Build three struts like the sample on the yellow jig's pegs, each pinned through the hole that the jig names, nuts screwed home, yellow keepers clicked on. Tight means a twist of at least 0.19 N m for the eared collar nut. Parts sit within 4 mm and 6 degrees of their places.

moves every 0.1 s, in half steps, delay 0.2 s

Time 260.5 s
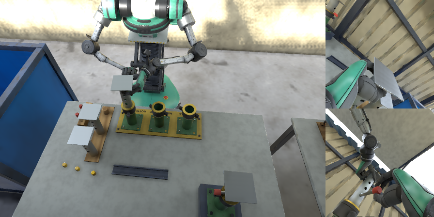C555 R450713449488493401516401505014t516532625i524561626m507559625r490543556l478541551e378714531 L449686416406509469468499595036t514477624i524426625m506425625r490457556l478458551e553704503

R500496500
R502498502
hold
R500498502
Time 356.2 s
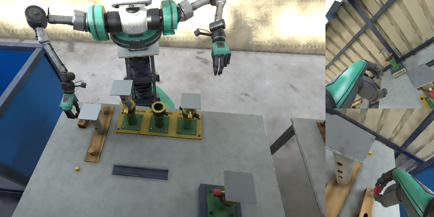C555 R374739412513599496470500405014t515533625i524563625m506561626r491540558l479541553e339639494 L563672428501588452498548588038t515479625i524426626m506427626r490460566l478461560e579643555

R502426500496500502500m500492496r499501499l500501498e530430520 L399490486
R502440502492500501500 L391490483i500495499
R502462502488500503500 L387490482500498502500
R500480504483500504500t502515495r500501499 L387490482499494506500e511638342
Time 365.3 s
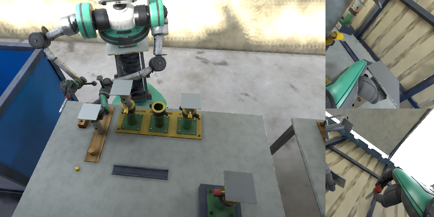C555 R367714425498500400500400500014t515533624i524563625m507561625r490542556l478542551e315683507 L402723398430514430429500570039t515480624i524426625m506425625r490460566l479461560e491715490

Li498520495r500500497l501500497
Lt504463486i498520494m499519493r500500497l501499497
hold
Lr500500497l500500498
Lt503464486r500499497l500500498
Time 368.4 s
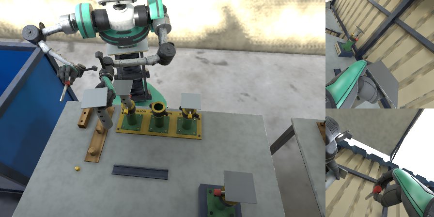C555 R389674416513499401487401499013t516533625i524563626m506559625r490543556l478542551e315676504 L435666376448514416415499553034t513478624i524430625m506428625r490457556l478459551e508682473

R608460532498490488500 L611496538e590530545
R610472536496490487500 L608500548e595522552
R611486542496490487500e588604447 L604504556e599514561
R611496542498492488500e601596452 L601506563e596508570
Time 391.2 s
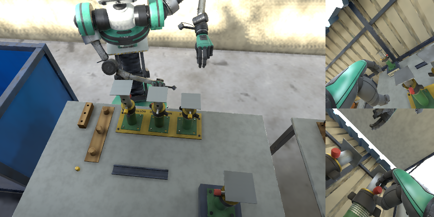C555 R494722426489500401515401498021t515528624i524564625m506563626r490540566l479539560e416721490 L546673442502588452494548588066t515494624i524413625m506412625r490460566l479461560e554633570

Rt500504501i500501500m500499500
Rt500504500m500500499
Rt500503499i500496499m500496498
Rt501508497i499492498m500492497r500500498l500501498
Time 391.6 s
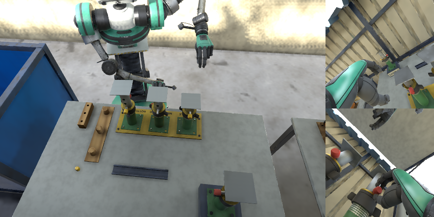C555 R494722427489500401515401498017t515531625i524564626m506562626r490540566l479539560e416721490 L546673442502588452494548588066t515494624i524413625m506412625r490460566l479461560e554633570

Rt502514495i499489497m500488495r500500497l501500497
Rt502515495l501501497
Rt502516495m499490496r500500497l501501497
Rr500500497
Rl500500498
Rr500500497l500500498
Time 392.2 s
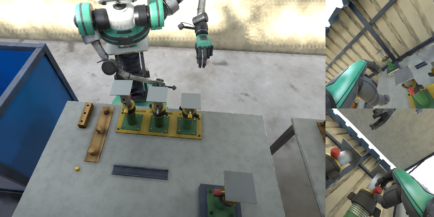C555 R494722426488500401515401499014t515532624i524561625m506559625r490540562l479540556e416721490 L546672442502588452495548588066t515494624i524413625m506412625r490460566l479461560e554633570

hold
Rr500501497l500501498
R500500498
R499500494
R499500492r499501499l500501498
R499502492
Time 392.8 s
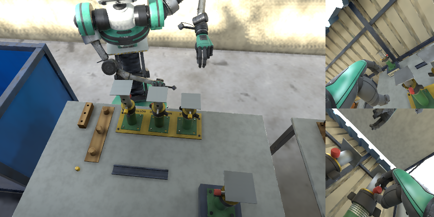C555 R494722426489500401515401499013t515532624i524561625m506559625r491541558l479541552e416720490 L546672442502588452494548588066t515494624i524413625m506412625r490460566l479461560e554633570

R499500492
Ri498491497r500501499
hold
hold
R499502494
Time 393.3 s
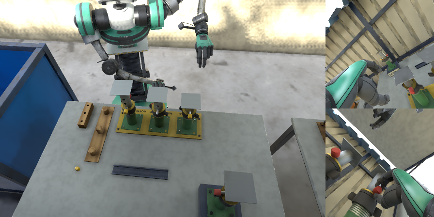C555 R494722426489500401515401499013t515532624i524561625m505559625r490542556l478542551e416720489 L546672442502588452494548588066t515494624i524413625m506412625r490460566l479461560e554633570

R497502491
hold
R498500489
hold
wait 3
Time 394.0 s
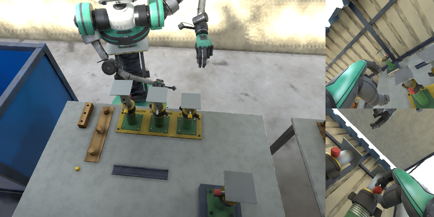C555 R494722425489500401515401499013t515532624i524561625m505558625r490542556l478542551e416720489 L546672442502588452494548588066t515494624i524413625m506412625r490460566l479461560e554633570

Rt501511497i498493498m500494498r500501500
Rt500504499i499498499m500498499r500501500
Rt500499500i500501500m500501500r500499500
Rt500499500i500501500m500501500r500499500
Rt500498500i500502500m500502500
Rt500498500i500502500m500502500
Rt500494500i500505500m500507500r500500501l500499501
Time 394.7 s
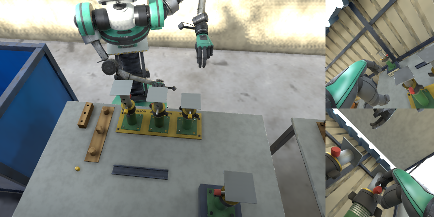C555 R494722425489500401515401498017t515530624i524564625m505560626r490542556l478542551e416720489 L546672442502588452494548588066t515494624i524413625m506412625r490460566l479461560e554633570

R500500500i500506500m500511500r500498503
Ri500504500m501508500r500499506l500499504
Rl500499504
Ri499500500m501500500r500500503l501499506
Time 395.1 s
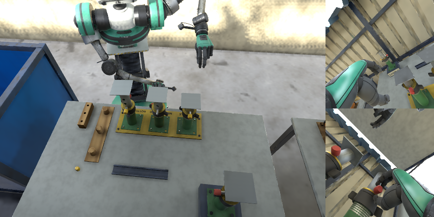C555 R494722424488500401515401498029t515525624i524569625m505569626r490541558l478541552e416720489 L546673442502588452495548588066t515494624i524413625m506412625r490460566l479461560e554633570

Rr500500502
Rr500500502l501499504
Rl500500502
Rr500500502
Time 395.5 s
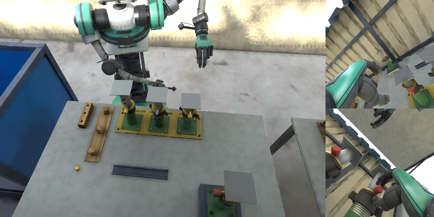C555 R494722424488500401515401498031t515524624i523570625m507570625r490540563l479539558e416720489 L546672442502588452494548588066t515494624i524413625m506412625r490460566l479461560e554633570

Rr500500502l500500501
R500498510
R503498529
R506500552
R507500570
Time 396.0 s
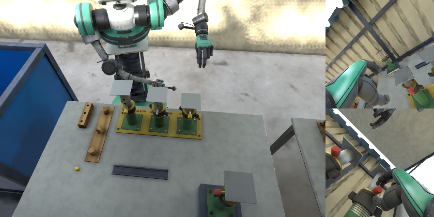C555 R494722427489500401515401498031t515524624i523570625m507570625r490541566l479539560e416721490 L546673442502588452494548588066t515494624i524413625m506412625r490460566l479461560e554633570

R500500587t500495501i500505500m500504500
R486500597e478522523
R457502592506500503500t500496500e445530513
R423502575515496507500e400542514
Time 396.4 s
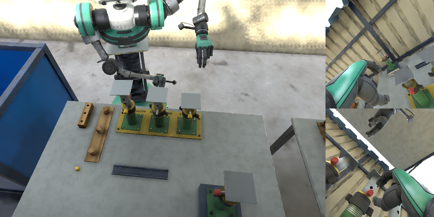C555 R494722443489500401515401498037t515521625i523573625m507573626r490541566l479539560e413725495 L546673442502588452494548588066t515494624i524413625m506412625r490460566l479461560e554633570

R395502550522494512500e365546520
R379502523526494514500
R376504502526494516500
R377506486525494518500
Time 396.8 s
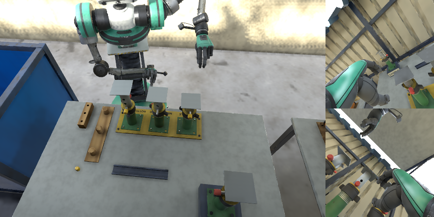C555 R476723455492514401523404485040t515519624i523575625m507574626r490541566l479539560e389732498 L546673442502588452495548588066t515494624i524413625m506412625r490460566l479461560e554633570

R381508474523494518500
R382510465523494518500e362456490
R386512455525492518500e368440487
R391514448525492520500e374428490
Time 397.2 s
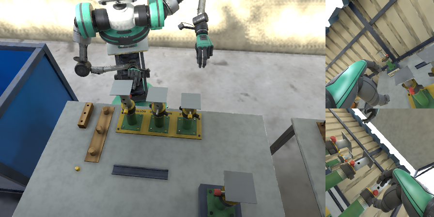C555 R452725450494530405536412470040t515519624i523575625m507574626r490541566l479539560e360728497 L546672442502588452495548588066t515494624i524413625m506412625r490460566l479461560e554633570

R396516442525494520500e385418495
R399516437525494520500e395408497
R402516431527494521500e407402499
R407520426527494523500e423402502
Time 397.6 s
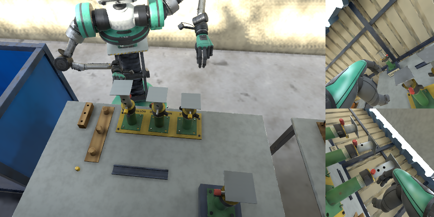C555 R431729439494546412549424457040t515519624i523575625m507574626r490541566l479539560e336711495 L546672442502588452494548588066t515494624i524413625m506412625r490460566l479461560e554633570

R412522419526494525500e439406502
R417524415524494524500e455416503
R423526412524494524500
R429526411525494522500
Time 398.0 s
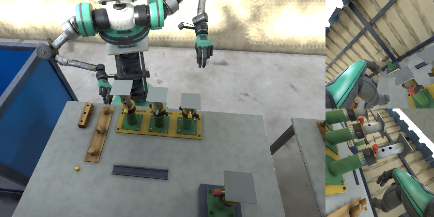C555 R412734423489560421562442447040t515519624i523575625m507574626r490541566l479539560e323693496 L546672442502588452494548588066t515494624i524413625m506412625r490460566l479461560e554633570

R442522420523496520500
R457516438518498515500
R476508464511498510500
R488504484
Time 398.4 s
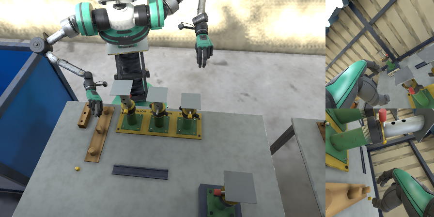C555 R400739408482570431570460441040t515519624i523575625m507574626r490541566l479539560e321685494 L546673442502588452494548588066t515494624i524413625m506412625r490460566l479461560e554633570

hold
hold
hold
B502501499
B507504496
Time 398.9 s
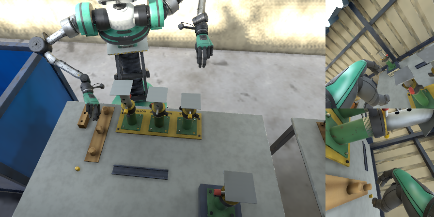C555 R398740406481571432572462441040t515519624i523575625m507574626r490541566l479539560e321685494 L546672442502588452494548588066t515494624i524413625m506412625r490460566l479461560e554633570

B514508491
B521513486
B529517482
B535520479
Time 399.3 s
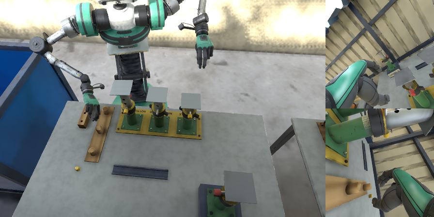C555 R398739404480570432570462440040t515519624i523575625m507574626r490541566l479539560e323685492 L547672438502588452496548588066t515494624i524413625m506412625r490460566l479461560e558633563

B540522476
R500500498 B542524474
B544525472
B544525472
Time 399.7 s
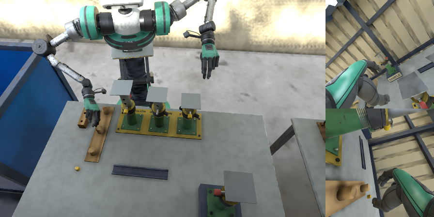C555 R400739393476571433567462436040t515519624i523575625m507574626r490541566l479539560e331685486 L550672418499588452501548588066t515494624i524413625m506412625r490460566l479461560e570633541

B543524473
B540523476
B536521478
B530518481
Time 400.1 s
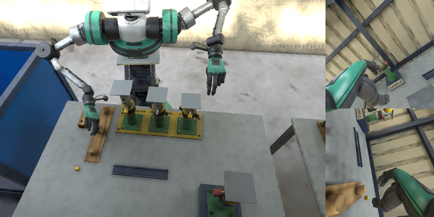C555 R401739380471571436562463431040t515519624i523575625m507574626r490541566l479539560e339685478 L553673393495588453508548588066t515494624i524413625m506412625r490460566l479461560e581633516

B523513485
B516509490
hold
hold
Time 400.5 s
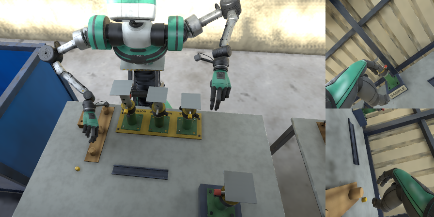C555 R401740372467571437558463428040t515519624i523575625m507574626r490541566l479539560e343685474 L553673377492588453512548587066t515494624i524413625m506412625r490460566l479461560e587633501

hold
hold
hold
hold
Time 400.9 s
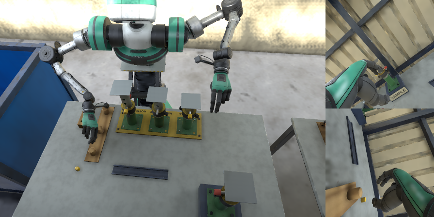C555 R401739372467571437558462428040t515519624i523575625m507574626r490541566l479539560e343685474 L553672377492588453513548587066t515494624i524413625m506412625r490460566l479461560e587633500

hold
hold
R492504490504500502500
R485512475508498506500
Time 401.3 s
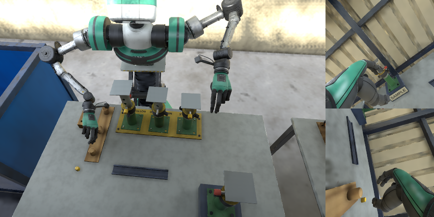C555 R401740371467571437558462428040t515519624i523575625m507574626r490541566l479539560e343685474 L553673376492588453513548587066t515494624i524413625m506412625r490460566l479461560e587633500

R472522451514498509500
R461532436521498513500
R453536424525498517500
R450538420525496517500
